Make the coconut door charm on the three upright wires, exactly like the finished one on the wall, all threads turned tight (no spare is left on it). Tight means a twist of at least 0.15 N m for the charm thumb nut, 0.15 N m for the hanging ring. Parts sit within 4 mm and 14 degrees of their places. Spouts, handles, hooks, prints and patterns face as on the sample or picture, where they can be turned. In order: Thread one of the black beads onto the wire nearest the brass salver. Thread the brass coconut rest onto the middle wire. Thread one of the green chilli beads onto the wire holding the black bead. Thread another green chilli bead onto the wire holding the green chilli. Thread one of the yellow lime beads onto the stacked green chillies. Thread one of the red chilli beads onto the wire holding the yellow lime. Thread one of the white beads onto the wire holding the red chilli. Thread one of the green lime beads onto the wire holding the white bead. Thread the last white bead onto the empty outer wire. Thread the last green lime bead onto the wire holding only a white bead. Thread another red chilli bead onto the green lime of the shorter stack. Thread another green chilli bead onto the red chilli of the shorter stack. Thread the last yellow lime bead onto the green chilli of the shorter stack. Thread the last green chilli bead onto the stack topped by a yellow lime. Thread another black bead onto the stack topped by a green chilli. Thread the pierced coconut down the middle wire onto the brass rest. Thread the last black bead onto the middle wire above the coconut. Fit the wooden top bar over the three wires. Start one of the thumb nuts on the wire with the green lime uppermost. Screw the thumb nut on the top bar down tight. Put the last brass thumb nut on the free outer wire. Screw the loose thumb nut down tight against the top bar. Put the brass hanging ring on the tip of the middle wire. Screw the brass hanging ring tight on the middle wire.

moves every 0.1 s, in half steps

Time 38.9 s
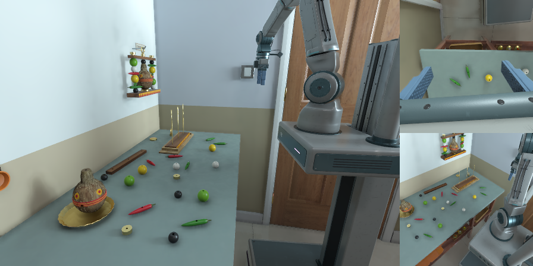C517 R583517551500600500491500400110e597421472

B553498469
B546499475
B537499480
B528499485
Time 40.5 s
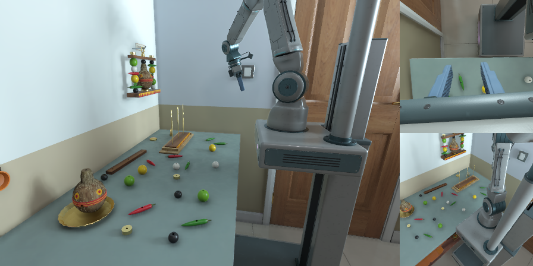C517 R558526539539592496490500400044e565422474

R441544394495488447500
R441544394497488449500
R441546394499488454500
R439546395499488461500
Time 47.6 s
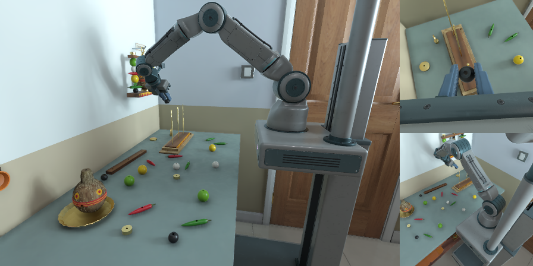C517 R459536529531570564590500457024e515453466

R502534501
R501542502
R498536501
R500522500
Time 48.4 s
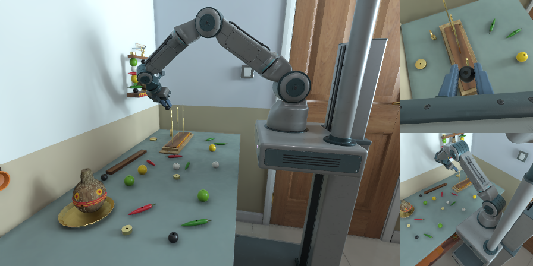C517 R460545529531571564590500457024e512457466

R519504536
R521510542
R516514533
R510510518
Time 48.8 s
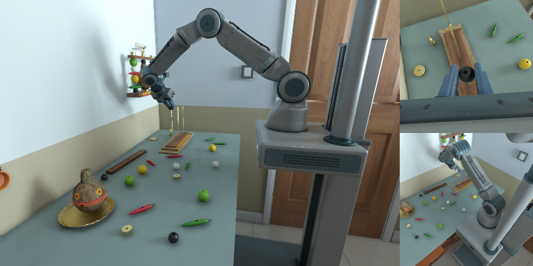C517 R463547536531571564590500457025e513457469

hold
hold
hold
R500500500
hold
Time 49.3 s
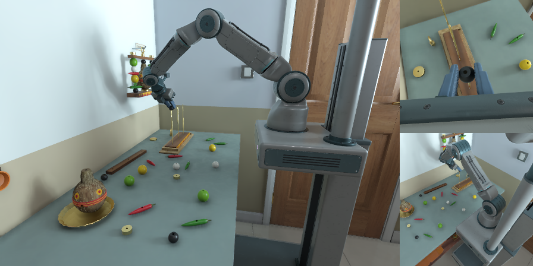C517 R464547537531571564590499457025e513457470

R500502500
R500506500
R500508500
R502510499
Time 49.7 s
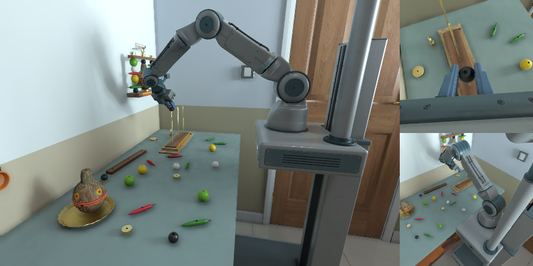C517 R464549537531571564590500457025e512458470

R502512499
R500510500
R500506500
hold
hold
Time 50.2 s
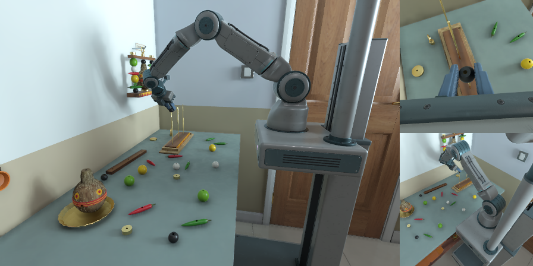C517 R464550537531570564590500457025e512458470

R502526499
R502554499
R501588502
R501604502
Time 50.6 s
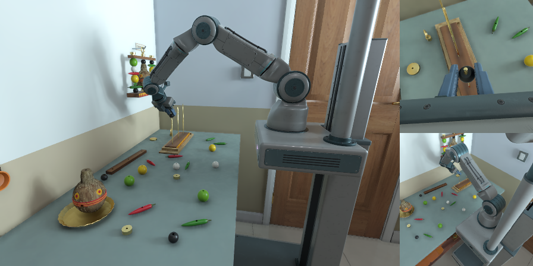C517 R464561537531570564590499457025e508464470

R501610502
R500612500
R500612500
R500608500
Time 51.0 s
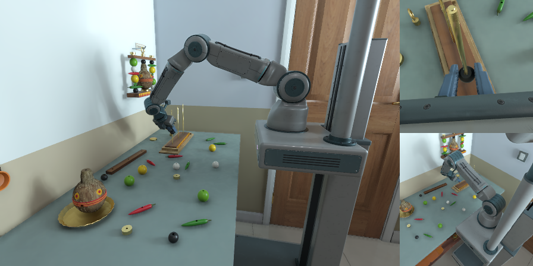C517 R464585537531570564590499456025e501480472

R500586500
R500560500
R500530500
hold
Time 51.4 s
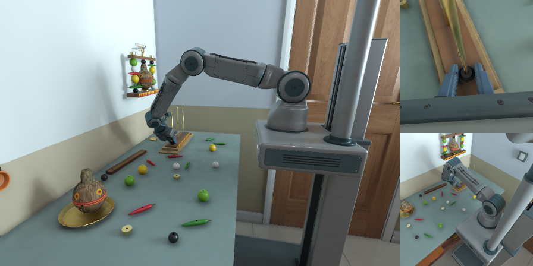C517 R464598537531570564590499456025e497491472

R499506498
hold
R500500500500500500500
hold
hold
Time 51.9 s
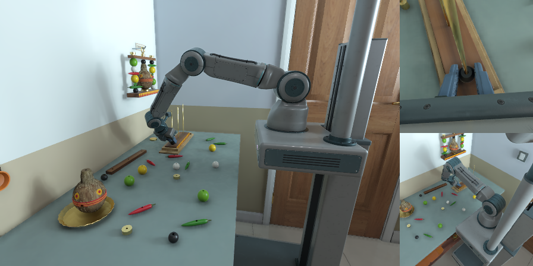C517 R464598537531570564590500457025e497491472

hold
R500500500500500500517
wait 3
R500500500
hold
hold
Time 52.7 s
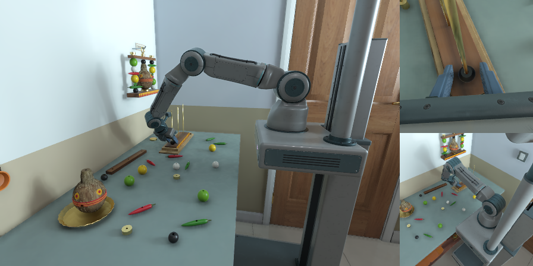C517 R464598537531570564590500457042e497491472

R493488483498500501522
R482472468498498501500
R458452463502492499500
R433442472504484499500
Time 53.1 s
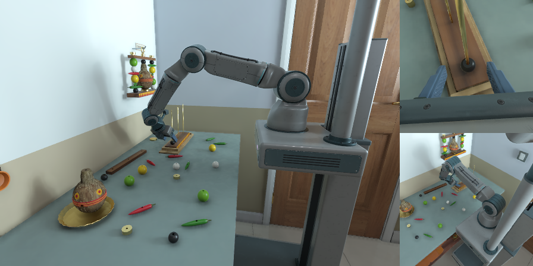C517 R461594533530571564591500458064e498487469

R408460513506472498500
R395484561510460497500
R393500590511454497500
R401504601512452498500
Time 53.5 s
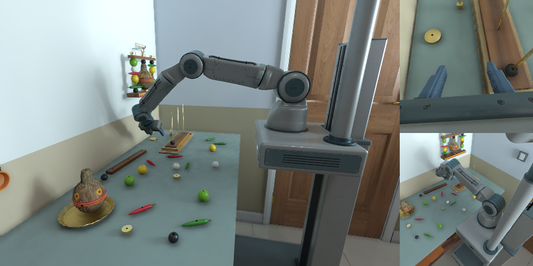C517 R438587541513566574599499484064e496495472

R418512610513452500500
R437522617511454501500
R460530618511454503500
R479534613511458503500
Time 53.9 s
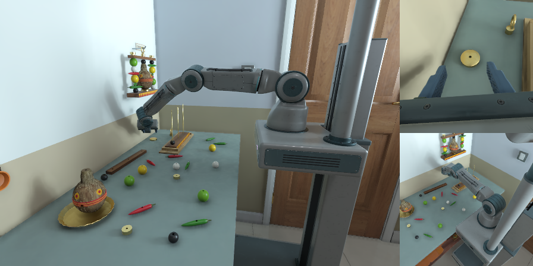C517 R425591565487559579599499517064e498508483

R496534585507468502500
R505528557504478501500
R505516530502488501500
hold
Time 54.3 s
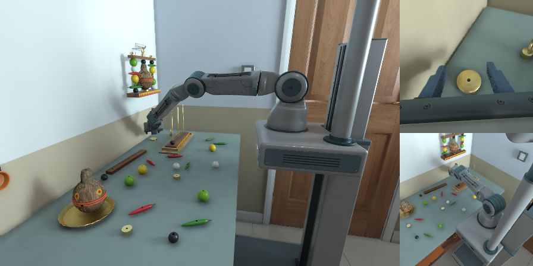C517 R425596578473556578594499533064e500514490

hold
hold
R501520502
R501540504
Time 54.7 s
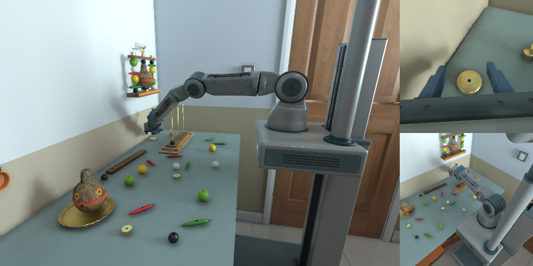C517 R424598578473556578594500533064e500515490

R501550504500498500500
R501540502
R502524499
R500508500
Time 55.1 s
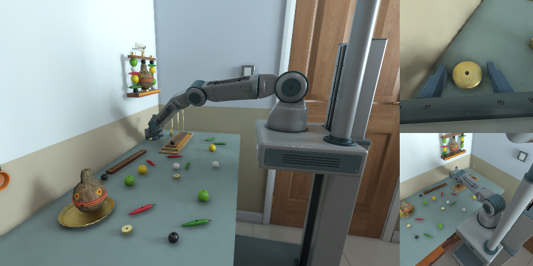C517 R425606579472556578594499534064e501524491

hold
hold
R500500500500500500474
hold
hold
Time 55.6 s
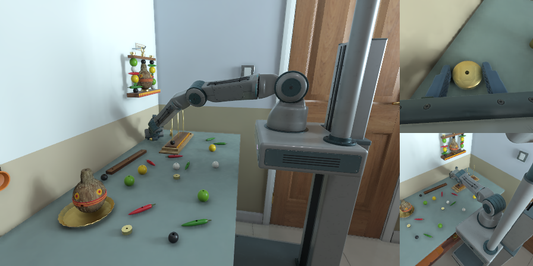C517 R425606579472556578594499534050e501524491

hold
hold
hold
R500478500
R500450500
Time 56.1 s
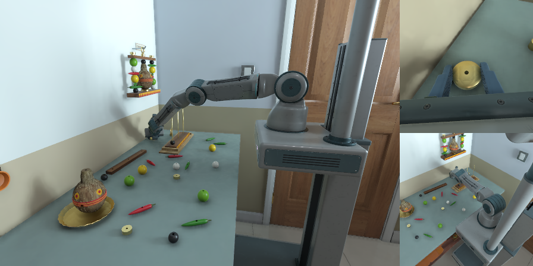C517 R425604579472556578594500534044e501522491

R499416498
R505394496500498500500
R519384488500488500500
R534390481500478500500e490388417
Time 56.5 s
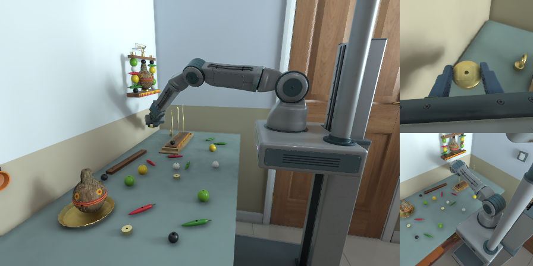C517 R427581577467556576591500540044e499501485

R538420480500480500500e486440404
R533450484499488498500e479504402
R524464489499492498500e481536408
R512454486502490501500e489524428
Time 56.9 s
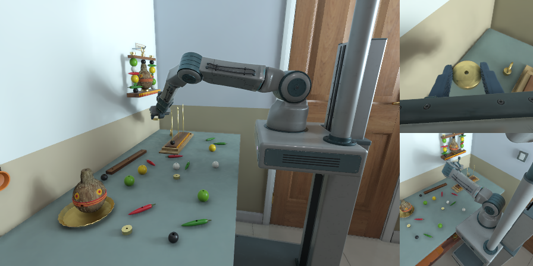C517 R433570574459557572587499550044e495497464

R517454487501490502500e496508451
R528444483500488500500e500496450
R543420475500482500500
R559404466500474500500
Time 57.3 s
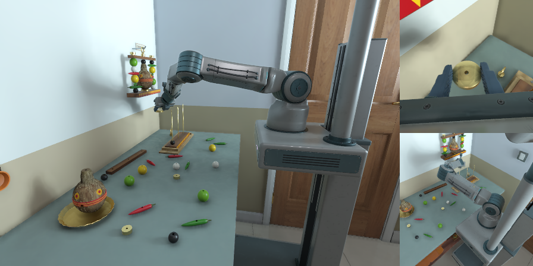C517 R440555569451556566580500559044e495496452

R578408466500468500500
R591428471500464500500
R605450473500462500500
R612476477500462500500
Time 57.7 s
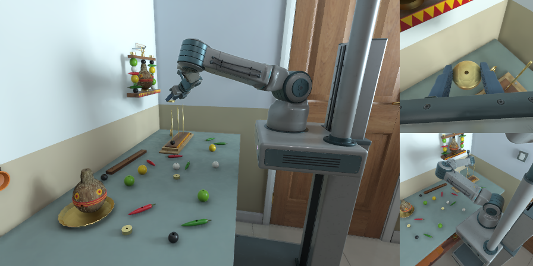C517 R460541562435556551562500578044e497487446

R611502481499464498500e501486544
R594520485499468498500e497500553
R564530485499474498500e496510549
R537526491498484501500
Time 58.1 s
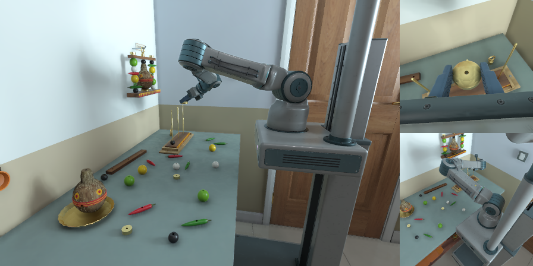C517 R477543559426556538545499589044e497486455

R515516495
hold
R500502500499500498500
hold
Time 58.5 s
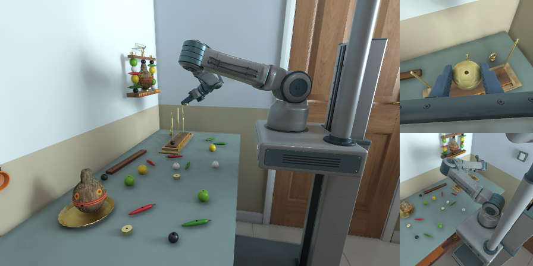C517 R478545558425556535543500590044e497486457

hold
hold
R487500506
R471502515
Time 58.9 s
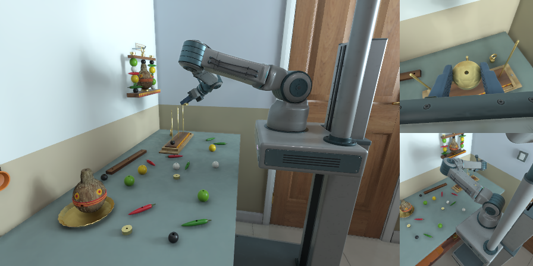C517 R477545559425556535543500590044e497487458

R456504521
R449504526
R458508521
R474512512
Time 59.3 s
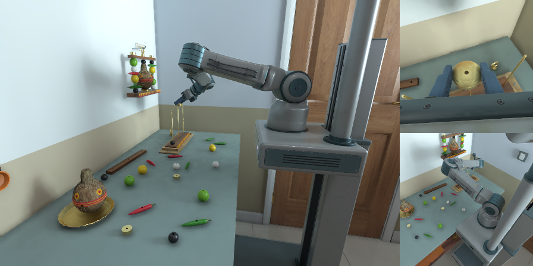C517 R467547564426557535543500590044e496488460

R489508505
hold
hold
hold
R500502500
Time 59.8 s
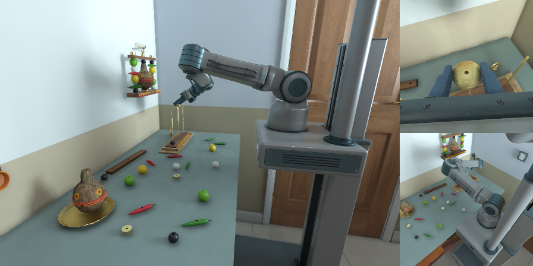C517 R467548564425556535543500590044e496489460

R500506500
R502510499
R502510499
R500510500
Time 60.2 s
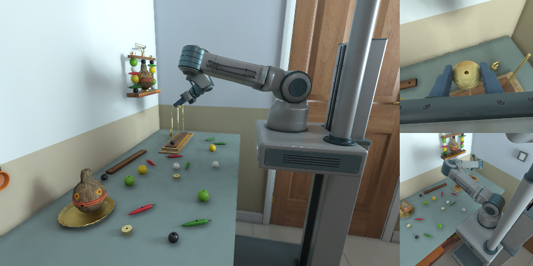C517 R467550564425556535543500590044e496490461

R500510500
hold
hold
hold
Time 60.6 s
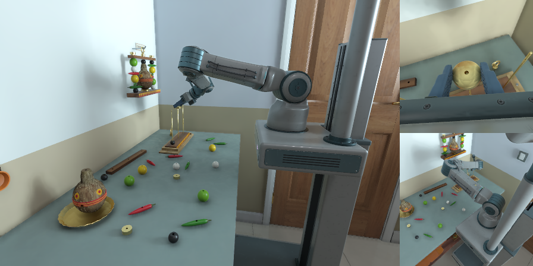C517 R467551564425557535543500590044e496491461

R500522500e495524504
R500552500
R498582501
R500600500
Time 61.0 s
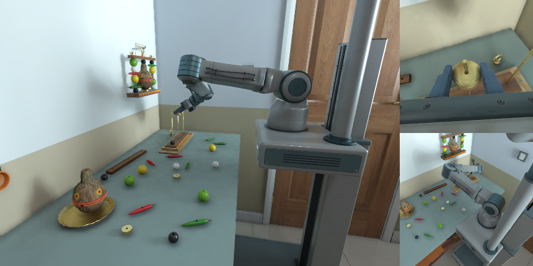C517 R467561564425557535543500590044e494498462

R500610500
R500612500
R500612500
R502606499
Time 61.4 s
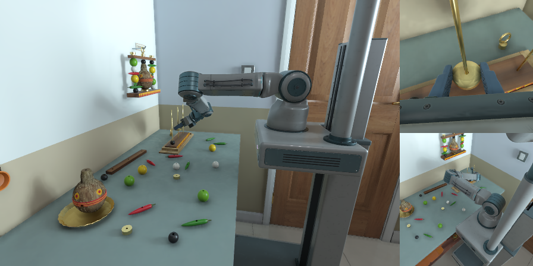C517 R467588564425556535543500590044e494514466

R501586498e504566507
R500560500e504546507
R499532498e502524501
hold
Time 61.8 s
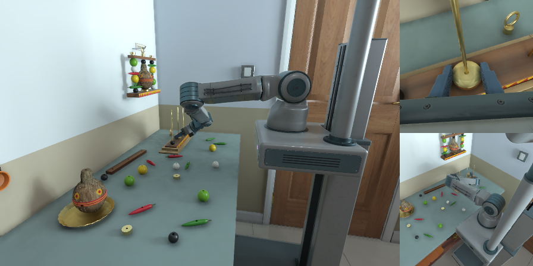C517 R467599564425556535543500590044e495524468

hold
R500498500
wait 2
R500500500500500500518
hold
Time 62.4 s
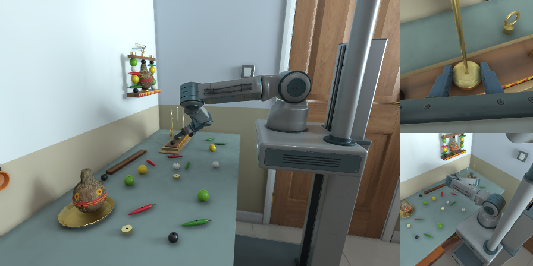C517 R467599564425556535543500590051e495524468

hold
hold
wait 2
Re500480513
Re500454527
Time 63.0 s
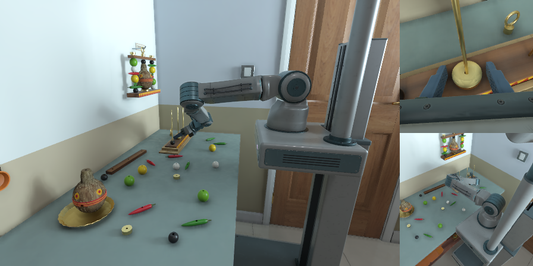C517 R467599564425557535543500590062e495522468

R501498502
hold
hold
Re517402570
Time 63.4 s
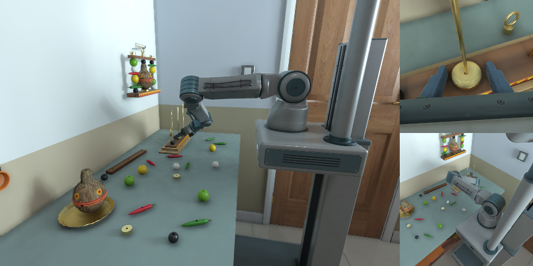C517 R467599564425556535543500590062e495518471

R502500501e531364610
R502492501e534398586
R514484492e519446534
R531470478e509456502
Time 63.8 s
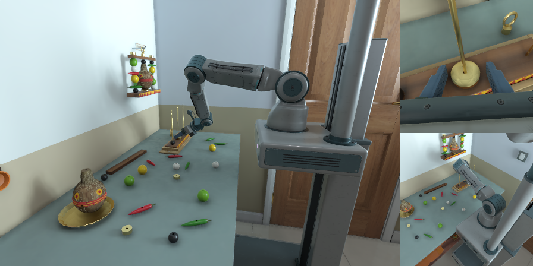C517 R467598564425556535543500590062e500497487

R551450460498498494500e506438479
R560446436494496485500
R546464403487490470500
R530486376481486458500
